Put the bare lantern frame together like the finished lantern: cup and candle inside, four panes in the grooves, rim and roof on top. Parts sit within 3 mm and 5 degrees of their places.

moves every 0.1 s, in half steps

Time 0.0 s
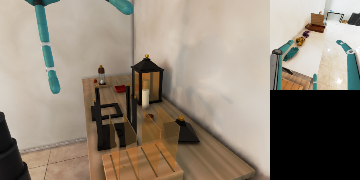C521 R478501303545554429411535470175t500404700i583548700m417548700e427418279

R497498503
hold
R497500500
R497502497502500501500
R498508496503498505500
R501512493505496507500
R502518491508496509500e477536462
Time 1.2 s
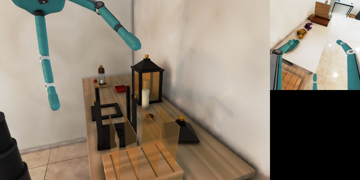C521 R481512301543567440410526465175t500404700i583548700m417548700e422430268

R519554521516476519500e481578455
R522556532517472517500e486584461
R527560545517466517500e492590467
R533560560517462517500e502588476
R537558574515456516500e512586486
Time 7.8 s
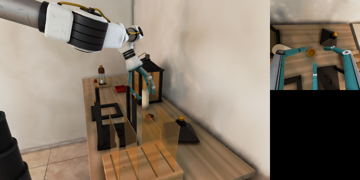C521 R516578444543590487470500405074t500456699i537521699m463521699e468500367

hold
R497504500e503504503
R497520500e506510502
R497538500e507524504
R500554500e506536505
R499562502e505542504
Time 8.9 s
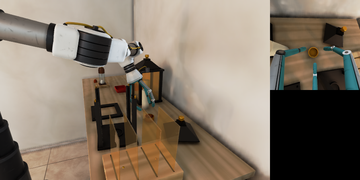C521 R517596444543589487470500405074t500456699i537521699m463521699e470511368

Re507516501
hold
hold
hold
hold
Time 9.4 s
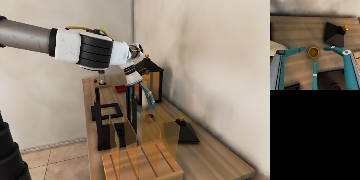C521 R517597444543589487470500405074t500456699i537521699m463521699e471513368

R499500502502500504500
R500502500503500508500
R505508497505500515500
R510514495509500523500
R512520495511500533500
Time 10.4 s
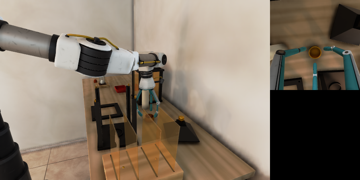C521 R519607443506600497469500405074t500456699i537521699m463521699e469518369

R503532497507500514500
R500526497
R498516499
R499508502500500500500
hold
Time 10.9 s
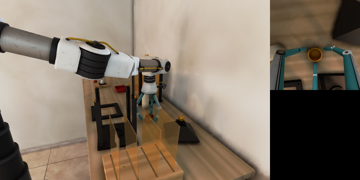C521 R519612443502600500469500405074t500456699i537521699m463521699e467521372

hold
R497498500
Rt500503500i498499500m502499500
Rt500508500i493496500m507496500
Rt500512500i490494500m510494500
Rt500501500i499500500m501500500
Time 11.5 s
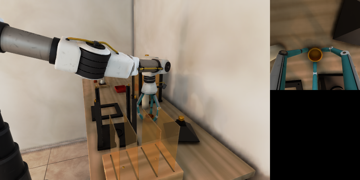C521 R520612443502600499469500405055t500466699i530517699m470517699e467521372

Rt500510498i487493497m513493497
Rt500503500i498499500m502499500
Rt500504501i501501501m503498501
Rt500510498i486492497m514492497
Rt500523493i469482489m531482489
Rt500528490i463479485m536479485
Rt500522493i469483489m530483489
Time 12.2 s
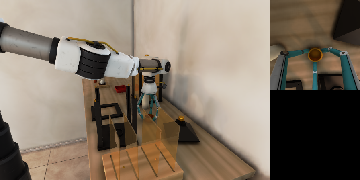C521 R520612443502600499469500405047t500471698i527516699m474515699e467521372

Rt500519495i473484491m527485491
Rt500517496i474485492m526485491
Rt500516496i475485492m525486492
Ri475486492m524486492
Rt500516496i476487493
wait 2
R497488500
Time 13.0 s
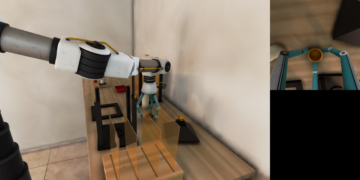C521 R520612443502600499469500405047t500471698i527516699m474515699e467521372

R497476500
R497452500
R496426499500498500500
R496396499
R496376499500496500500
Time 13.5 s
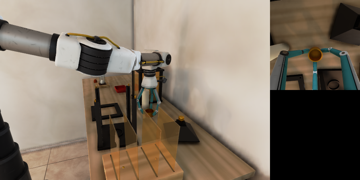C521 R520601443502600499470500405047t500471698i527516699m474515699e470516369

R496362502
R493358499500496500500
R488356495499494502500
R482358487499494502500
R470364477500494500500
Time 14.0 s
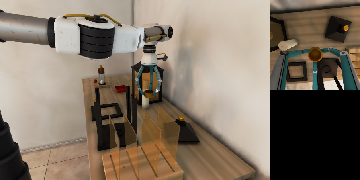C521 R518572442502600500473500404047t500471698i527516699m474515699e473503364

R455370466500492500500
R440380453500492500500
R428392443499490502500t500515496i476488493m525487491
R417406434499490502500e505464412
R408420426499490502500e501454403
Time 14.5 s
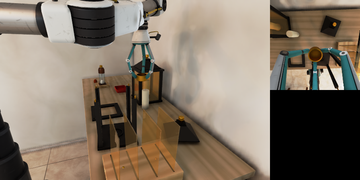C521 R507548432502600500479501402047t500471698i527516699m474515699e476494350

R401438419499490502500e497454397
R396456418499490502500t500516496i475487492m526486491e491458394
R398486420499490502500e487470402
R404514428500490503500e485494408
R419550438499492504500e484518420
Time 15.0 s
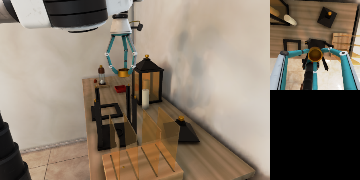C521 R487541415503600501487501401047t500471698i527516699m474515699e475486328

R437580454499492504500
R458606472499492502500
R473624485499492502500
R487634494500492500500
R494638498500494500500
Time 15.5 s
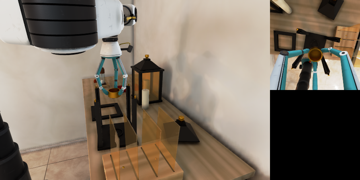C521 R478563408502600500492500400047t500471698i527516699m474515699e473496320

R496640502500494500500
R496638502
R496630502500496500500
R497618500
R497594500501496498500
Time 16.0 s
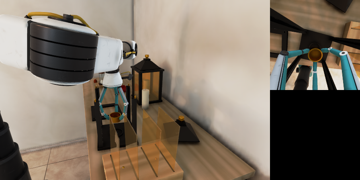C521 R478593408501600500496500400047t500471698i527516699m474515699e471509321

R497570500
R497544500i475488493m527487491
R497524500
hold
Rt500515497m525487491
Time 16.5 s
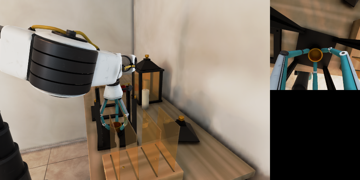C521 R478603408502600500497500400047t500471698i527516699m474516699e470513321

hold
hold
R497498503i476489493
Rt500514497i477490494m524488492
R497500503498500499500t500513497m523488492
R497502503
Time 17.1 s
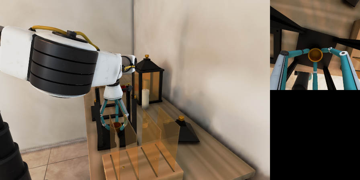C521 R478603408502600500497500400048t500471698i527516699m474516699e470514321

R496506505497500497500i478490494
R496508505
R497508503
R499510502500500497500
R499510502
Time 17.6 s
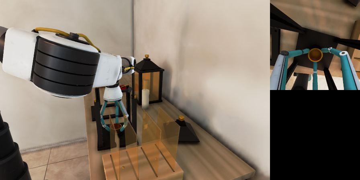C521 R478606409503600499497499400048t500471698i527516699m474516699e470514323

R496510502
R496510502
R497510500
R499508502
hold
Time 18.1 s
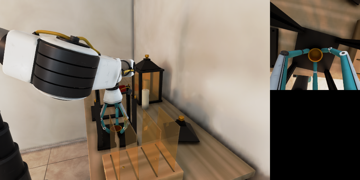C521 R478608409504600499497499400048t500471698i527516699m474516699e470516323

hold
R497500500i476490494m524487492
hold
hold
R499496502
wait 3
R497500500t500508499i485494497m515492496
R497500500500502500500t500501500i498499500m503499500
Rt500499500i501500500m499500500
Rt500499500i501501500m499501500
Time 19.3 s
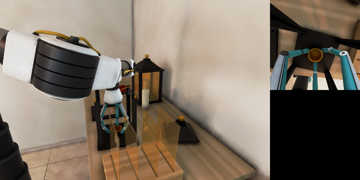C521 R478608409504600499496499400051t500470699i528517700m473516699e470516323

Rt500498500i501501500m499501500
R496500502t500498500i502501500m498501500
Rt500494500i504502500m495502500
hold
Rt500496501
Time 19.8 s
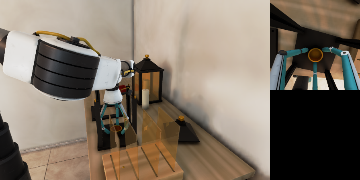C521 R478609409503600499496499400061t500463699i532519700m468518699e470516323

R497496500t500497501i502501500m498501501
R497488500t500496501i503501500m497502501
R497478500500498497500t500497500
R497454500501496493500m498501500
R496430499502492489500
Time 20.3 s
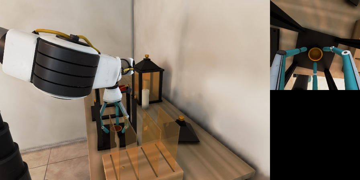C521 R478606409505600499497499400069t500459700i535520700m465520700e470515323

R494400500504490483500
R493380499506488478500
R492366501507484474500
R492362501508482470500
R494362510509478465500
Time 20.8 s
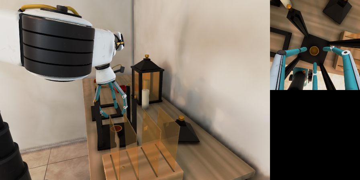C521 R478581409521598506507504400070t500459700i535520700m464521700e471504317

R497364519510476464500
R504374538510474461500e506440502
R511386554508472460500
R521404576508470460500
R528424593506468463500
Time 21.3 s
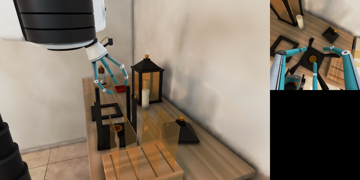C521 R482555418545587519528507404070t500459700i535520700m464521700e473492319

R538448606505468467500
R545470616504468471500
R550494620504470477500
R553512620503470481500
R554534615500472487500
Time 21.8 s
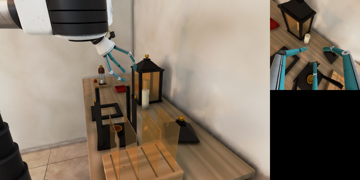C521 R492549443555577533550502413070t500459700i535520700m464521700e476491334

R555548611501474490500
R556566601501478493500
R555578592501480496500e499540550
R551586579501484498500
R544586565503486500500
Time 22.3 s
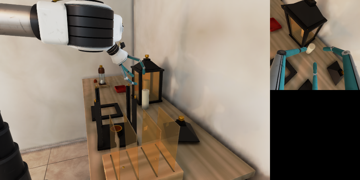C521 R504563465552575541563499422070t500459700i535520700m464521700e476498347

R535576546503490500500
R526560531501492498500
R516540519
R508522512
R500510506
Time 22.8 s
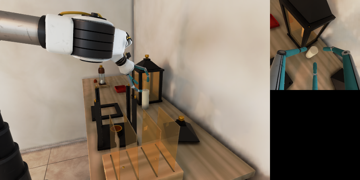C521 R509575472550574544567499426070t500459700i535520700m464521700e475505353

hold
hold
hold
R500502503499500502500
R503508505496500505500
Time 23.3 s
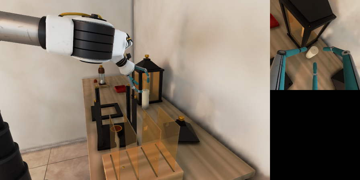C521 R510576473550575544567500426070t500459700i535520700m464521700e475505353

R509520511492500512500
R515532516488500516500
R520542520484500518500
R522546524484500518500
R520544523487500515500
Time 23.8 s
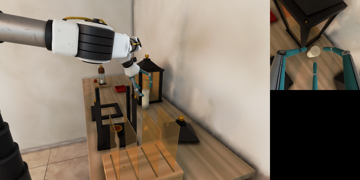C521 R513585476540584537567500426070t500459700i535520700m464521700e473507361

R517540517491500511500
R512532513
R508522509
R505512507
R502504504500500500500t500503500i497499500m503498500
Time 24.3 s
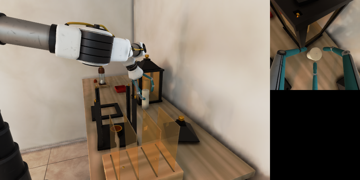C521 R516591478537586534567500426070t500459700i535520700m464521700e471510368

Rt500509500i493496500m507496500
Rt500512500i489494500m511494500
R497498500t500507500i495497500m505497500
Rt500510498i487492497m513492497
Rt500523493i471483490m529483490
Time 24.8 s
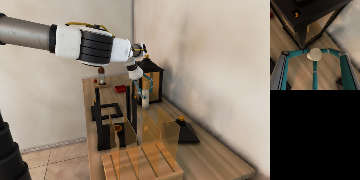C521 R516591478537586534567500426042t500472699i523513699m476514699e471510368

R497498500t500532489i462478483m539477483
Rt500529490i466480485m536479485
Rt500526492i469481487m533479486
Rt500524493i471481488m531480487
Rt500523493i472481488
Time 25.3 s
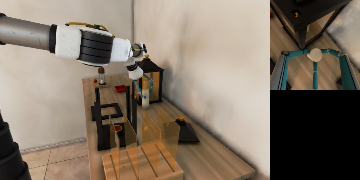C521 R516591478537587534567500426040t500474698i521514699m477515699e471510368

Rm530480488
Rt500522494i473482489m529480489
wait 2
R497490500m528481488
R496478499
R496454499500502500500t500522494i474483490m527481489
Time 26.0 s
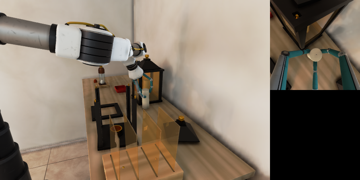C521 R516590478537587534567500426040t500473698i521513699m477514699e471510368

R493428496500504500500
R489400491500508500500
R485382484500510500500
R481370473499512502500t500521494i476483490m527482489
R476368463499514502500
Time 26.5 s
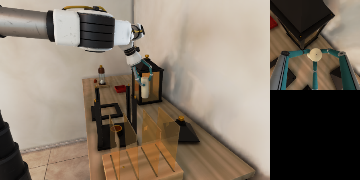C521 R514568474539587531562501422040t500473698i521513699m477514699e474500364

R470370455497518500500
R465376446497520500500
R457382436497522500500
R455390427497524503500
R449398419497526503500
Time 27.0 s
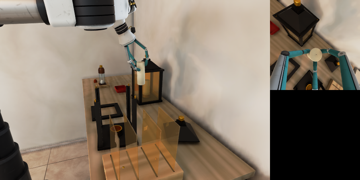C521 R507543461542587524549500413040t500473698i522513699m477514699e476486356

R445406413497528503500
R441418406496530502500t500522494i475483490m527481489
R438428401496532502500
R434440396497532503500
R434454390497534503500e493468438
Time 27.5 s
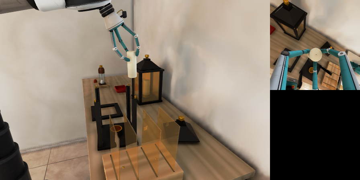C521 R495528439545588514529500404040t500473698i521513699m477514699e475476344

R432472386496534505500e492478433
R432492389496532505500e492490433
R436516394497530503500e489490433
R441542404497530503500e490494436
R450570420497528503500t500521494i476483490m526481489e492506451
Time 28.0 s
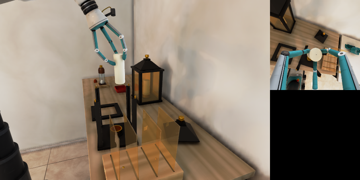C521 R483530415546589502507499400040t500473698i521513699m477514699e474472330

R460592439497526503500
R473612461497522503500
R481626479499520504500
R489632491499518504500t500523494i475482490m528480489
R493632499499516502500
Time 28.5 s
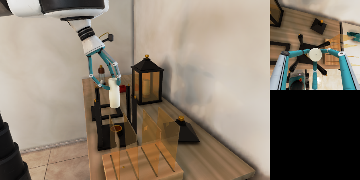C521 R479556408543590494491498400040t500473699i521513698m476513699e474482328

R496626502499514502500
R496614502500510500500
R496592502500508500500t500522493i477482490m527482489
R494570500e499532507
R496542502t500521494i478483491m526482490
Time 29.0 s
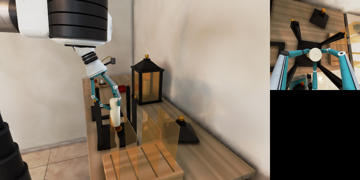C521 R478577408542590491484497401040t500472698i521512698m476513699e475494332

R496524502500502500500t500523493i476482490m527481489
Rt500525493i475482489m528480488
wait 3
Rt500524493i476481490
R497498500501500498500
R497500500
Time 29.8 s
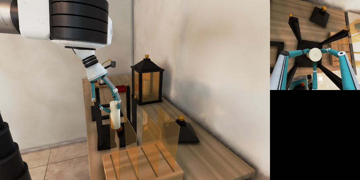C521 R478579408542590491484498401040t500472698i521512698m476513699e475495333

R498504499504500498500
R498506499504500498500
R497510500503500497500
R496510502
R496512502501500498500
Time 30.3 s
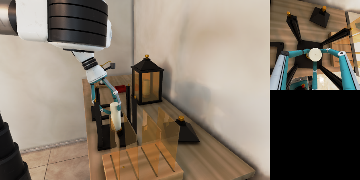C521 R478581408543590493484500401040t500472698i521512698m476513699e475496332

R497512500
R497512500
R497510500
R496510502
R496510502
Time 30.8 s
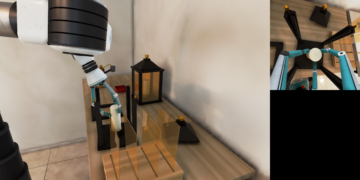C521 R478585408544590493484500401040t500472698i521512698m476513699e475498332

R497510500
R499510502
R499510502
R496508502
R496504502
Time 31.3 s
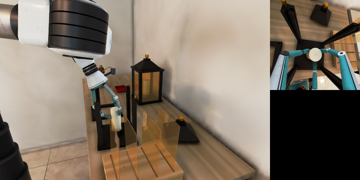C521 R479587408544590493484500401040t500472698i521512698m477513699e475499332

hold
R497502500
hold
R497498500m528479488
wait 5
R497496500
R497492500
R497486500
